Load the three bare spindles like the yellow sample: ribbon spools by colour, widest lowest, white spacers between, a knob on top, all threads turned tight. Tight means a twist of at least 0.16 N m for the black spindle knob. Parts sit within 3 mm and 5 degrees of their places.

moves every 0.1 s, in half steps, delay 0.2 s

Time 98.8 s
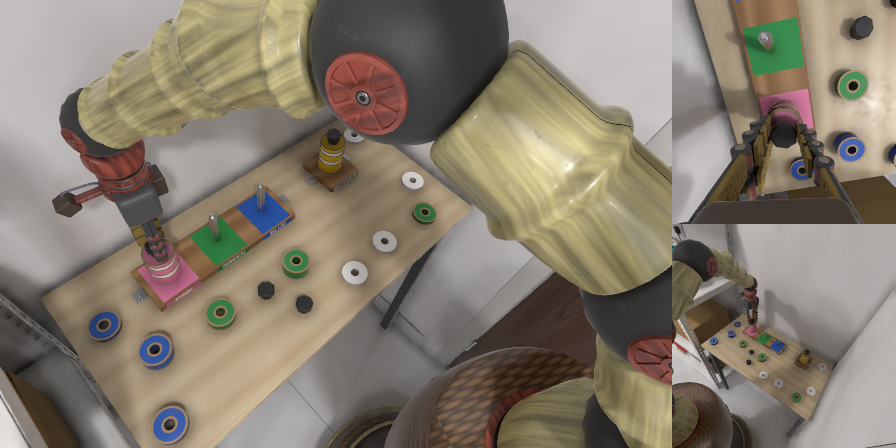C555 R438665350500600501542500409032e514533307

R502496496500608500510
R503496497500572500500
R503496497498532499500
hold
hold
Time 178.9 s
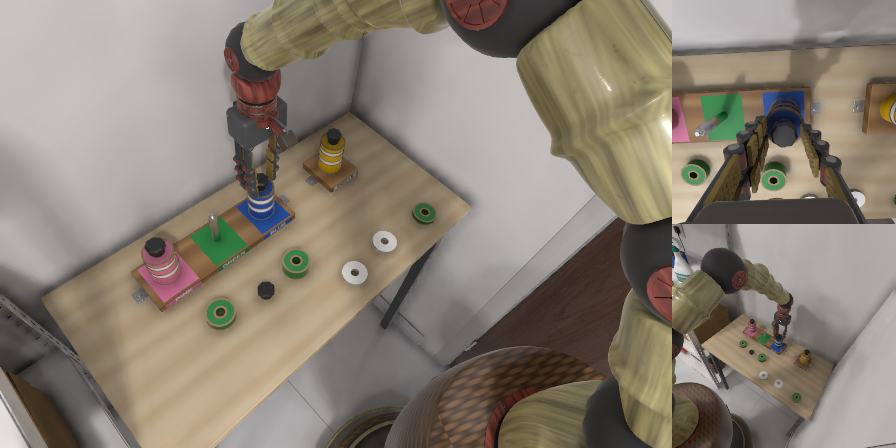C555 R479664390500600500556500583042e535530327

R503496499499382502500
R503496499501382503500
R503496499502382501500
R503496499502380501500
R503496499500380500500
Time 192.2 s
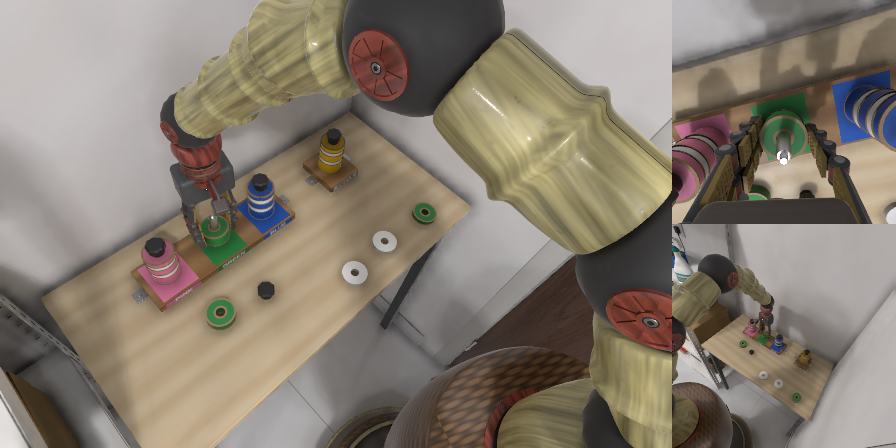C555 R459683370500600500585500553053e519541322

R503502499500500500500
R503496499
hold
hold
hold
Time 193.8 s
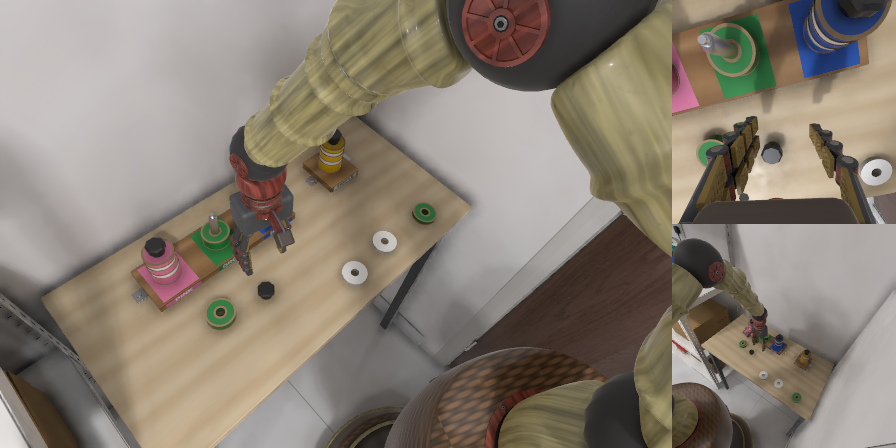C555 R490678357499600500584501554065e537524314

R621484500
R619492500
R615502500
R604514500
R574524500
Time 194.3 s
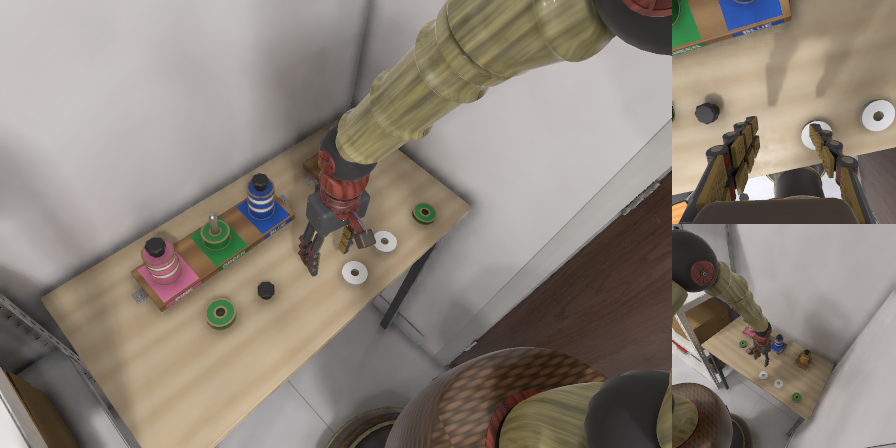C555 R520676357499600500584501554065e553517313

R541528500
R517518501
R506506500
hold
hold
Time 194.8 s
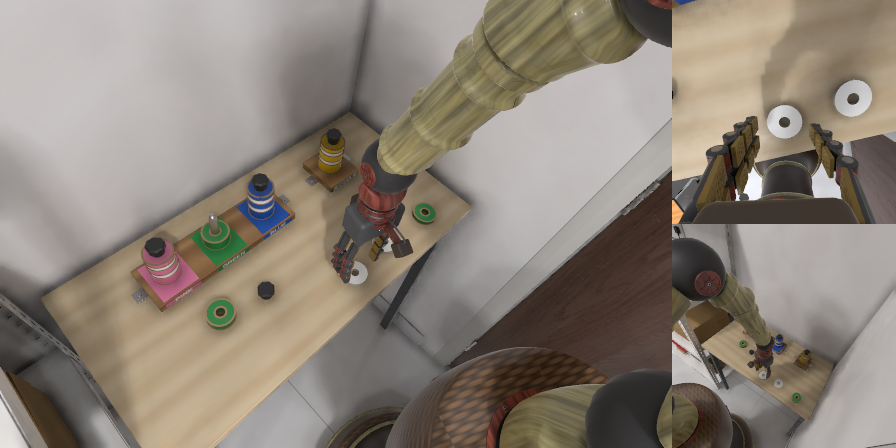C555 R530681357500600500584500554065e556519316

R503506499
R502516501
R502530501
R501534503
R503534499
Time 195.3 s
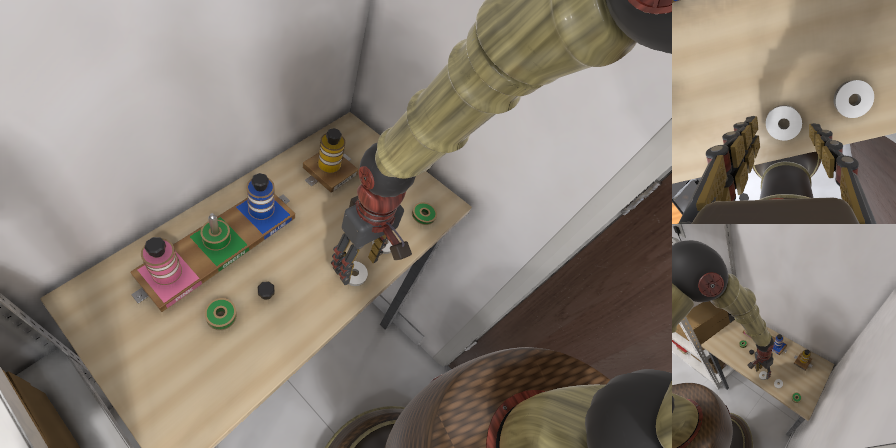C555 R530685357500600500584500554065e555521318

R503522497
R503510497
hold
hold
R500496500499500502474
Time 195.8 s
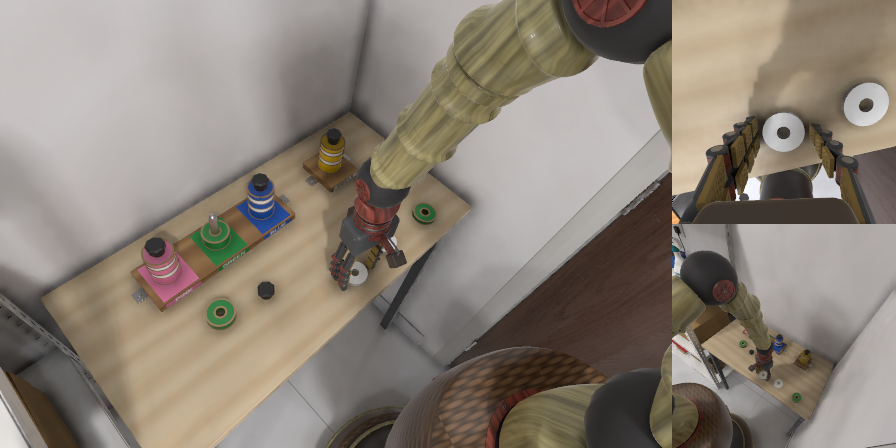C555 R530691357500600500584500554065e553525321

hold
hold
hold
hold
hold
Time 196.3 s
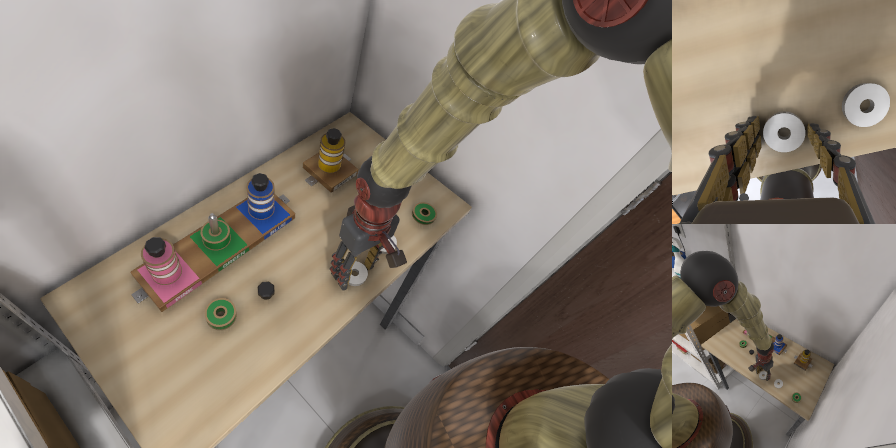C555 R530690357500600499584501554054e553525322

hold
hold
hold
hold
R498484499
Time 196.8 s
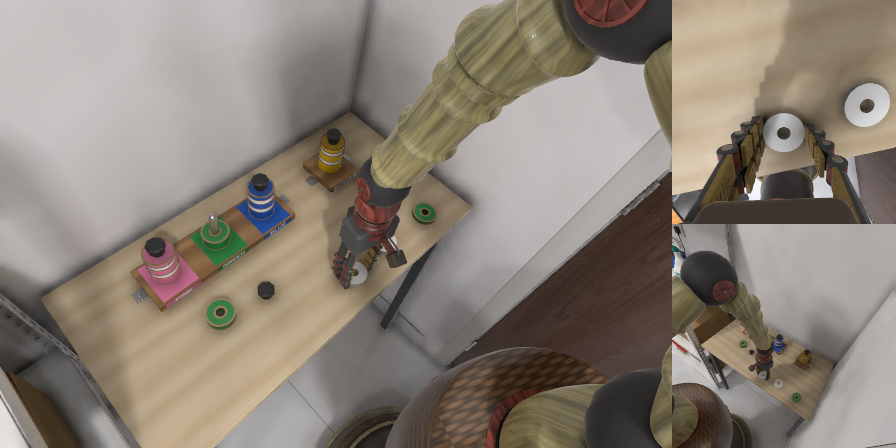C555 R530690357500600499584501554050e553525322

R490470502
R469452507
R447444508
R426440512501500498500
R415442517
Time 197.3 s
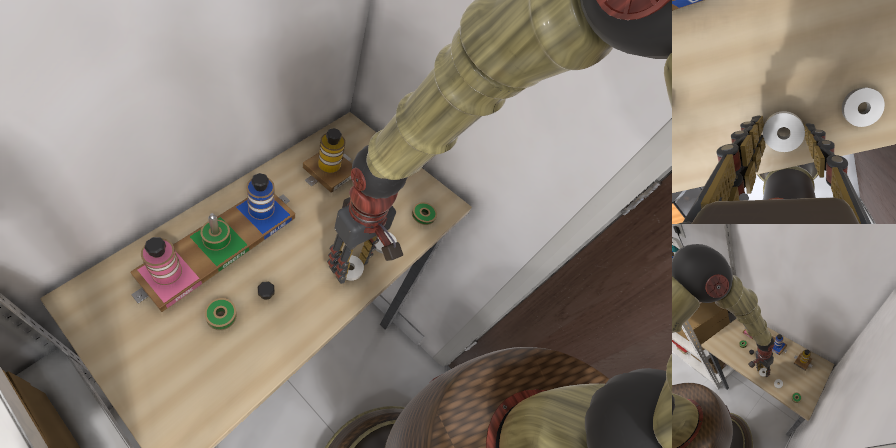C555 R524683358500600500584500554050e552521317

R411446517
R408450518
R406456517
R404458518
R402462518
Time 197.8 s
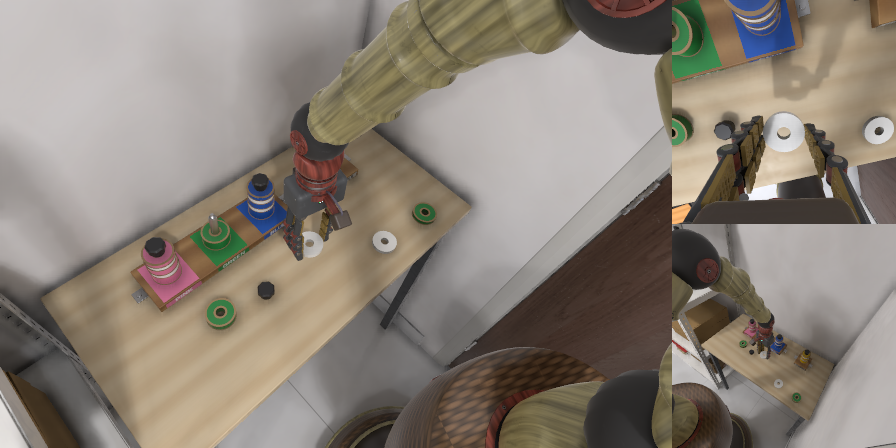C555 R500670363501600500584499553050e545519313

R401462520
R401466520
R402470518
R406482517
R415494517501500503500
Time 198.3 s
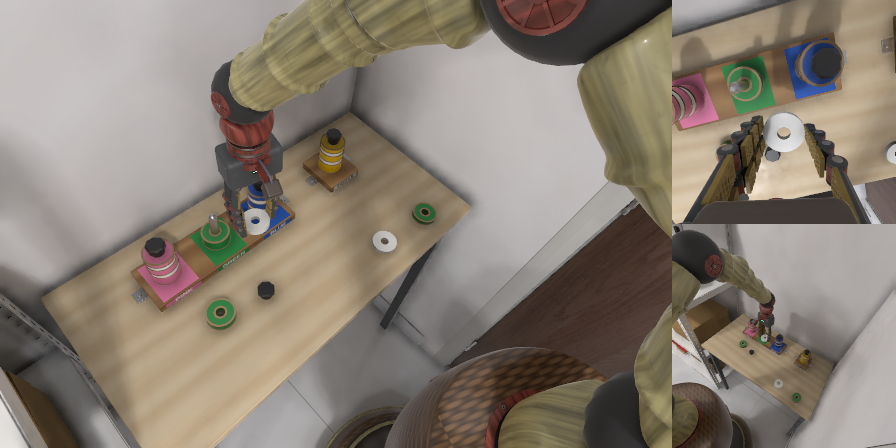C555 R474662368501600500584499554050e533523314

R437502511
R460504507
R481500503
hold
hold
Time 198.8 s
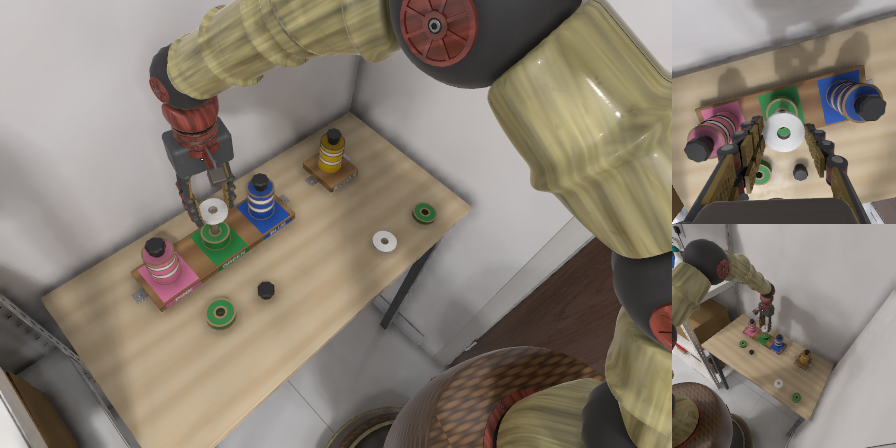C555 R459662370501600500585500553050e525529317

hold
R503506499
R503514499
R503520499
R503518499
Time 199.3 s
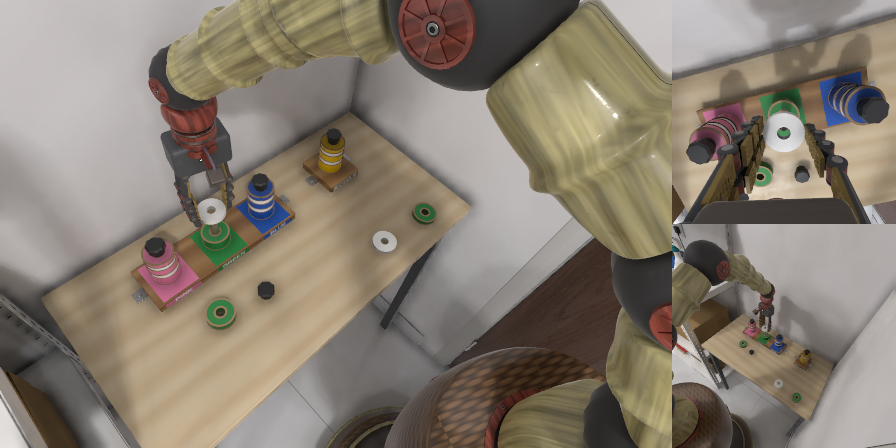C555 R459664370500600500584500553050e525530317

R503522497
R503528497
R503540499
R503546499
R504542500
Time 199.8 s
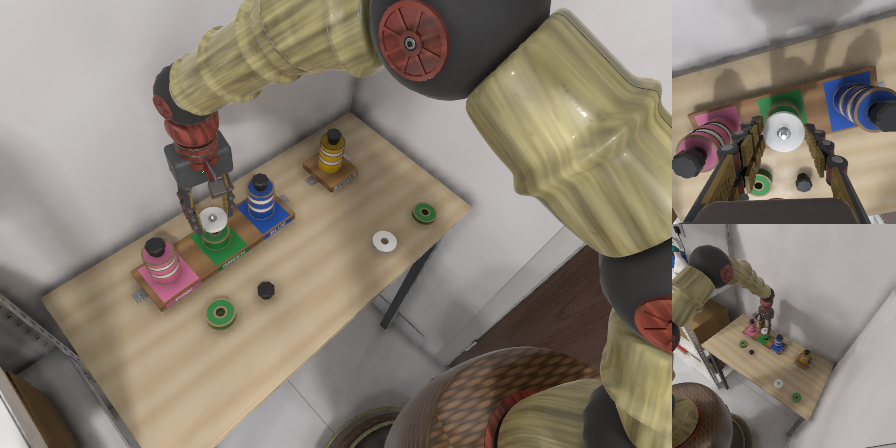C555 R459671370500600500584500553050e522534319

R503526499501500503514
R503510499
R503500497500500500500
hold
hold
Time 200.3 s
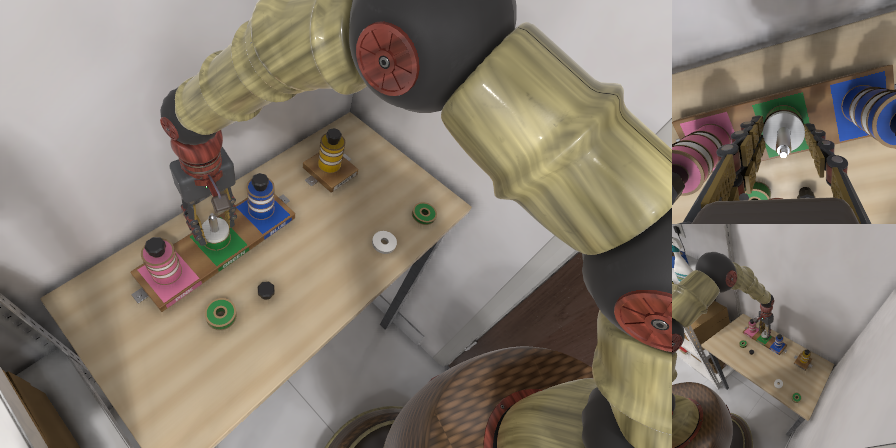C555 R459678370500600500585500553050e521538321

hold
hold
hold
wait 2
R511492485
R516488466500500500503
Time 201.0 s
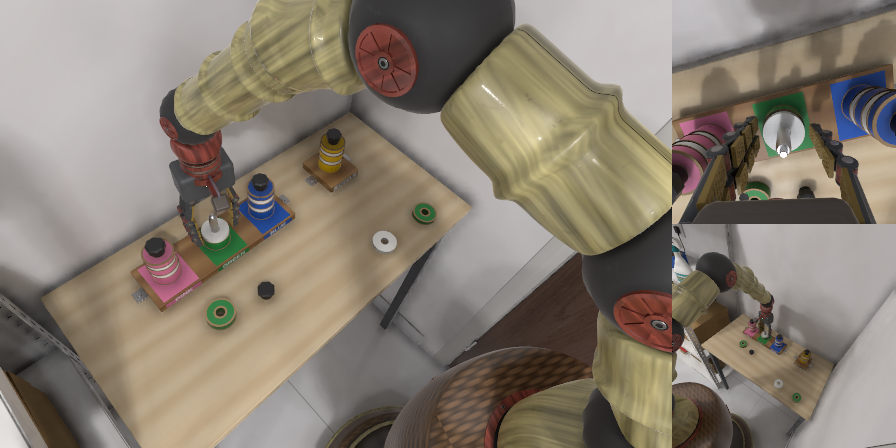C555 R459678370500600500584500553065e521538321

R521484433
R523482408
R522482390
R520486385
R516500388
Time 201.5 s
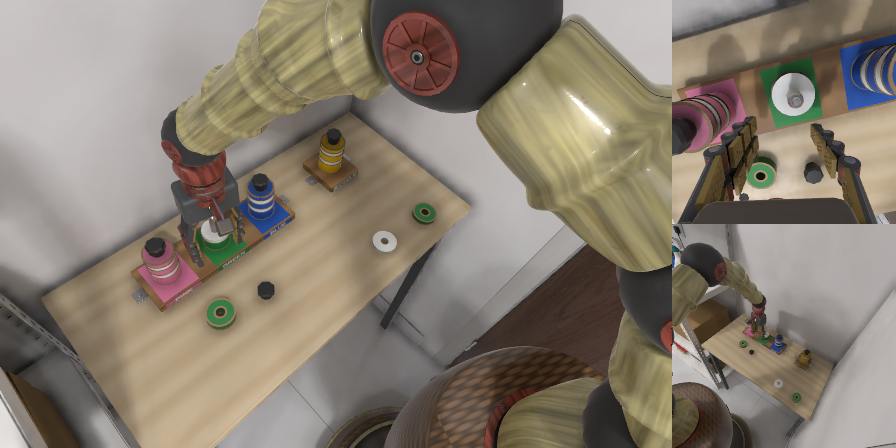C555 R463676353500600500584500554068e524530311

R515516400
R511528431
R507530462
R504520486
hold
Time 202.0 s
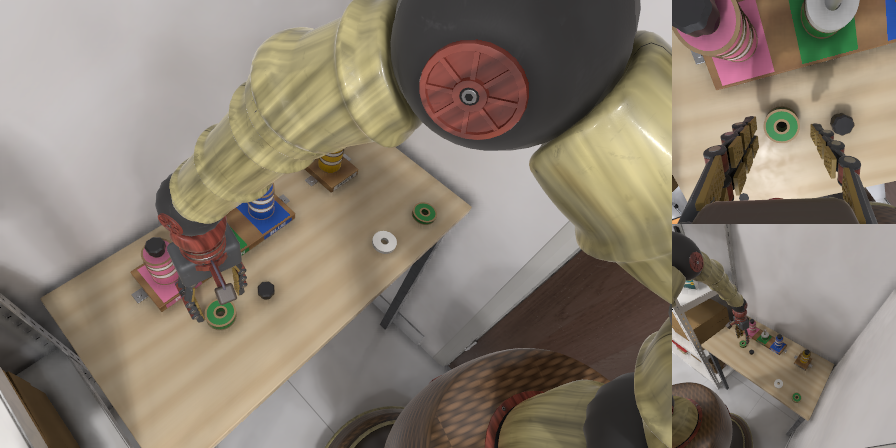C555 R466680332500600500584500553068e523527301

R503496499
hold
hold
hold
R503506499
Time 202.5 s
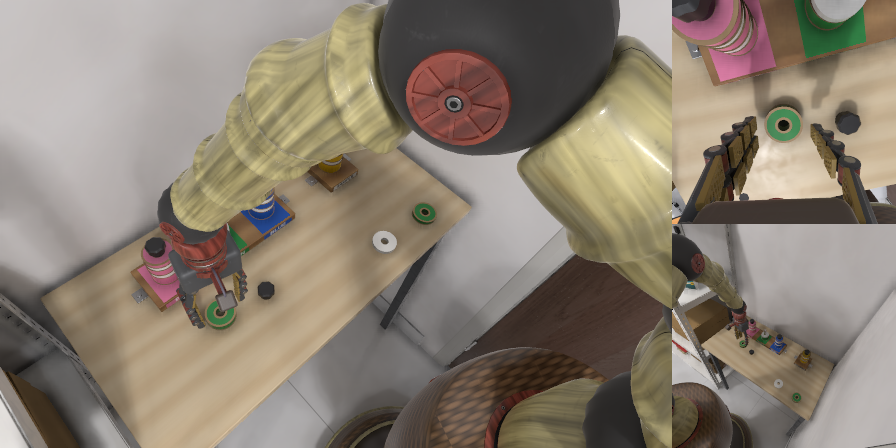C555 R466681331500600500584500554068e523528301

R503516499
R503528499
R501534498
R503532499
R503522499
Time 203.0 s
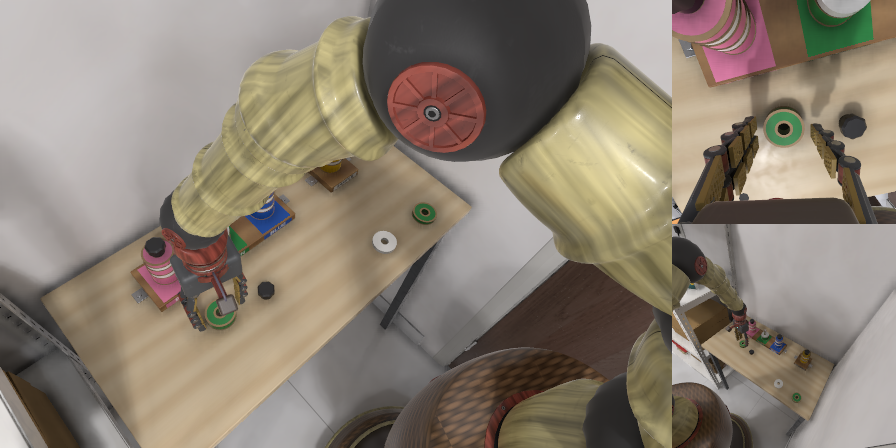C555 R466687331500600500584500554068e520531302

R503508499
hold
hold
R503496499502500501474
hold
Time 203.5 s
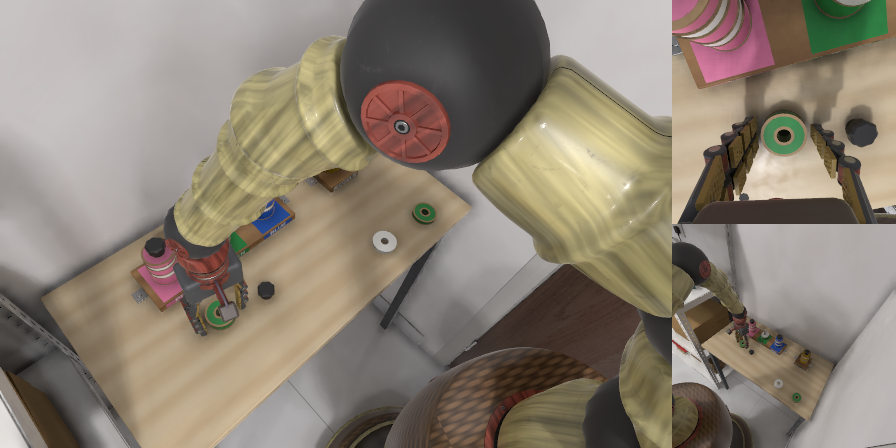C555 R466690331500600500584500554068e519533303

hold
hold
hold
hold
hold
hold
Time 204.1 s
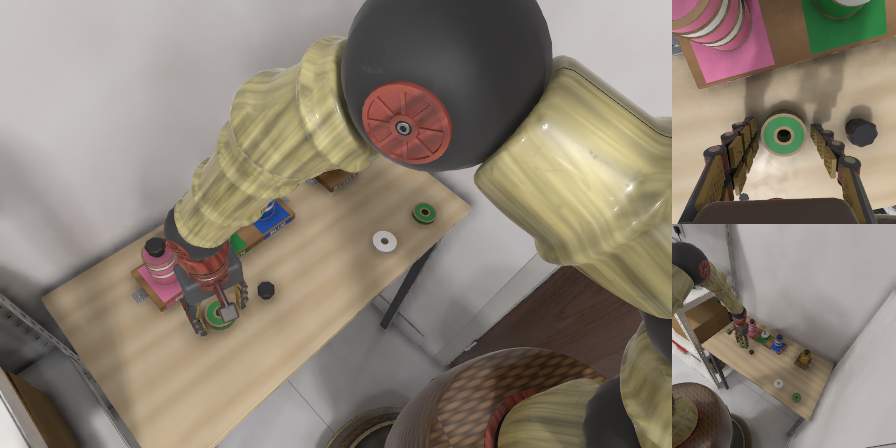C555 R466690331500600500584500554064e519533303

hold
hold
hold
hold
hold
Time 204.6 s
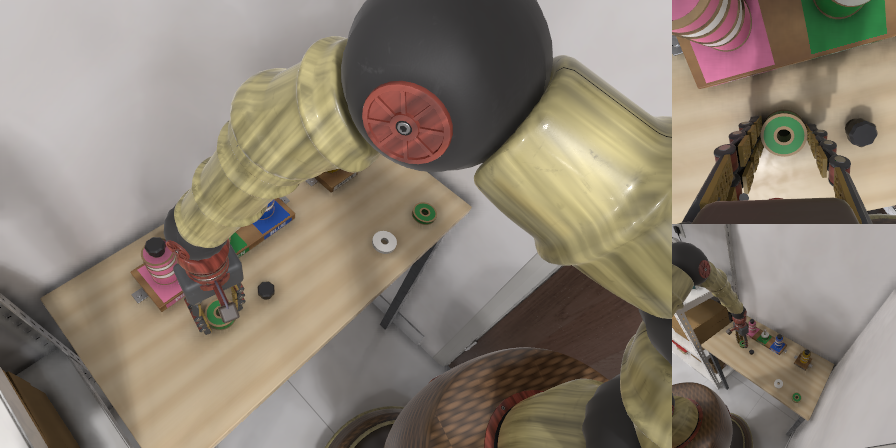C555 R466690331500600500584500554054e519533303

hold
R500480504
R500460511
R497432527
R495416543
R490406561
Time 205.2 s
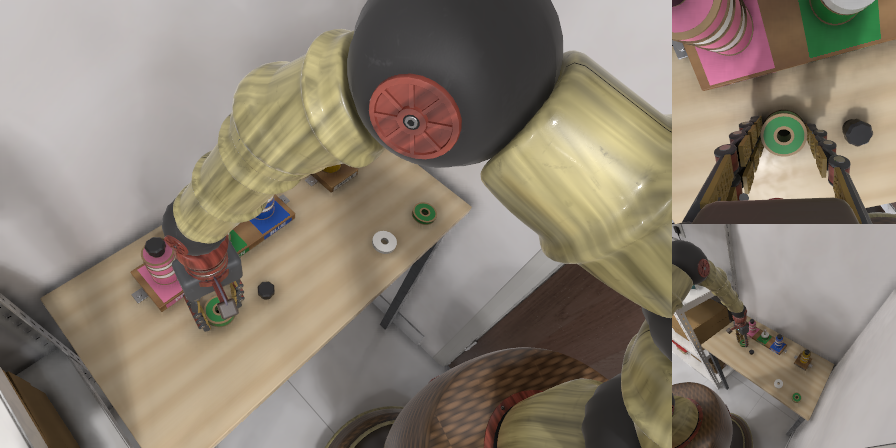C555 R466686333500600501584500554054e522529303

R489408573498500499500
R486418585
R484430595
R483456599
R484478595
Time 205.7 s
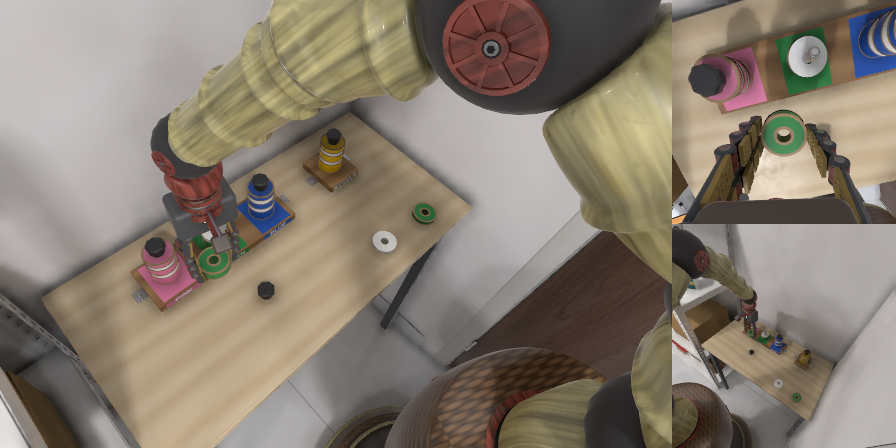C555 R463664351500600499584501554054e528524308

R489500573
R494506552
R499506523
hold
hold
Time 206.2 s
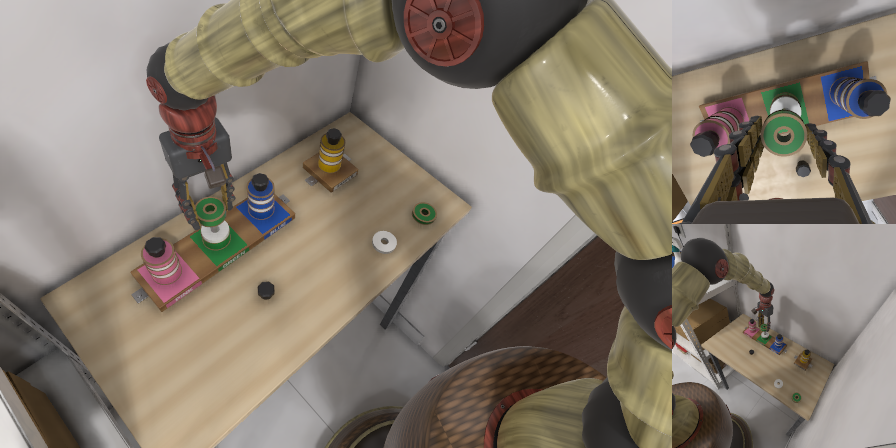C555 R459662370501600499584500554054e525529317

hold
R501504498
R500512500
R503518499
R503518499
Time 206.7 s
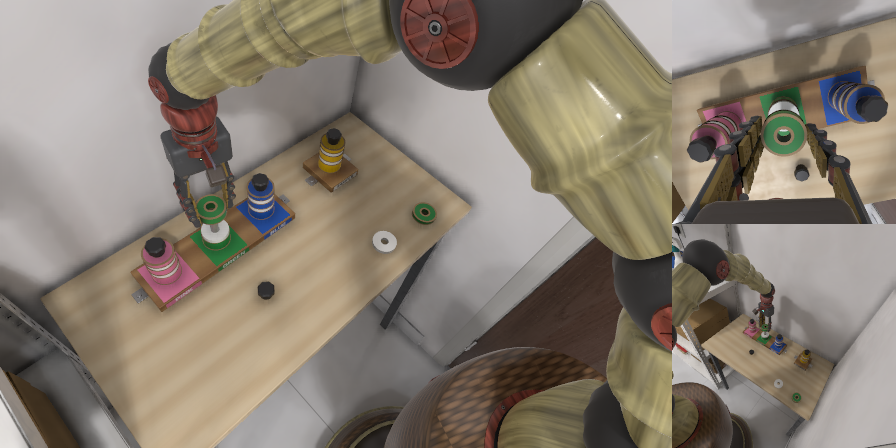C555 R459663370500600500584500554054e525530317

R503520497
R503522497
R503530499
R503536499
R503534499
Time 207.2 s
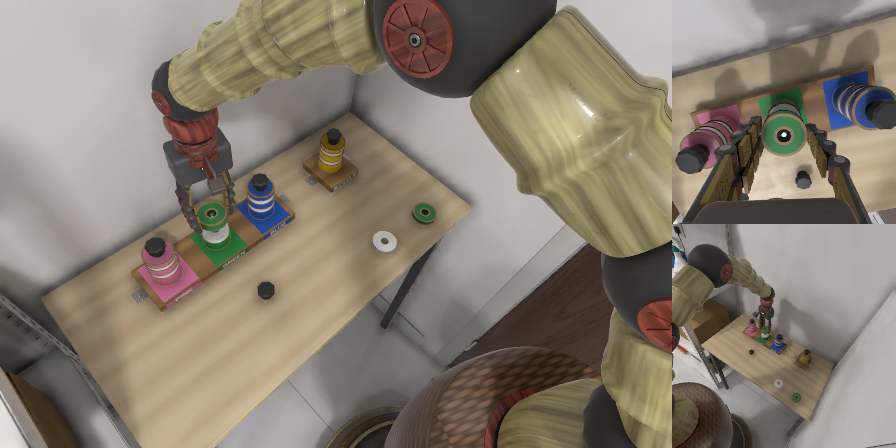C555 R459669370500600500584500554054e523533319

R503524497502500501514
R503508499
hold
R503496499499500502500
hold
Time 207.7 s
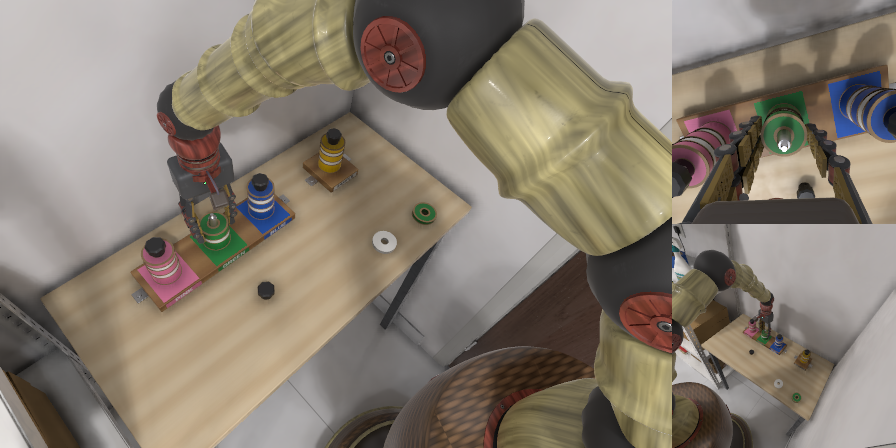C555 R459676370500600500584500554054e521537320

hold
hold
hold
hold
hold
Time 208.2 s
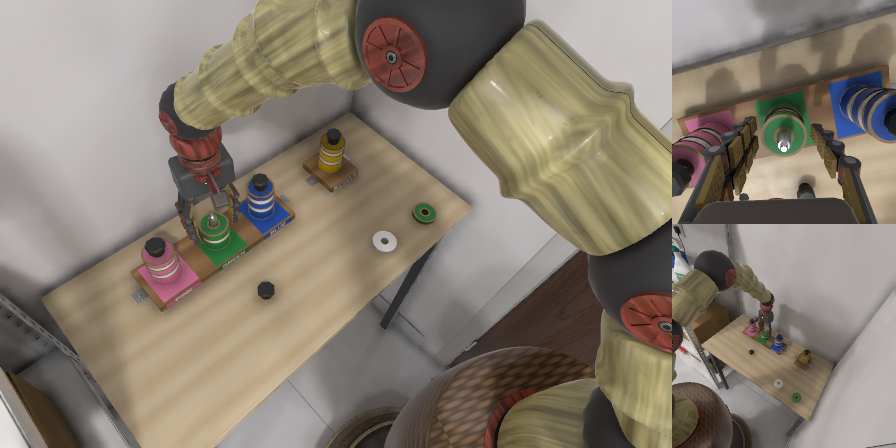C555 R459676370500600500584500554068e521537320

R509484493
R519468486500500500497
R542454476
R567452474
R592466482
R606486494
